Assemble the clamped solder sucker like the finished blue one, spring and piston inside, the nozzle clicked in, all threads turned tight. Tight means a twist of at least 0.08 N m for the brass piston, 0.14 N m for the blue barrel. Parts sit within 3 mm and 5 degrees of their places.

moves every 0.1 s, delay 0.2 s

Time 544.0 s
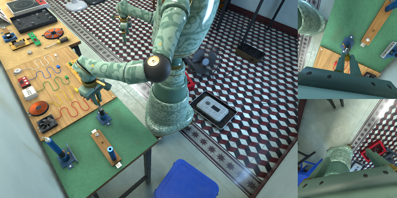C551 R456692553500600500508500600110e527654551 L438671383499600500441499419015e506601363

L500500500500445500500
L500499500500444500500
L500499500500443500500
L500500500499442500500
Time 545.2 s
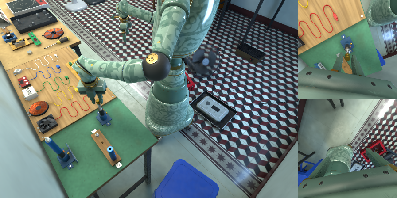C551 R456692553500600500508500600110e527654551 L438671383499600500600501510025e505598363

L500499500500443500500
L501500500500443500500
L500500500500443500500
L500499500500443500500
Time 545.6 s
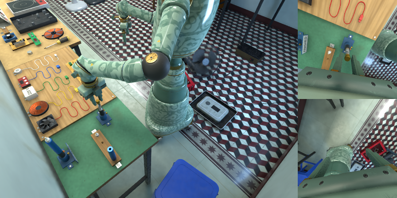C551 R456692553500600500508500600110e527654551 L438671383499600500559501581025e505598363

L500499500500443500500
L501499500500443500500
L501499500500443500500
L500499501500443500500
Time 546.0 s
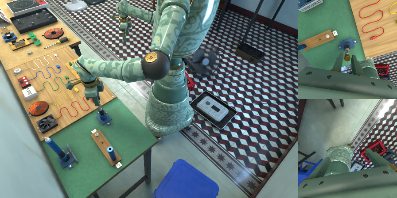C551 R456692553500600500508500600110e527654551 L438671383499600500480500598025e505597363

L500500501500444500500
L500500500500443500500
L500499500500442500500
L500499500500447500500
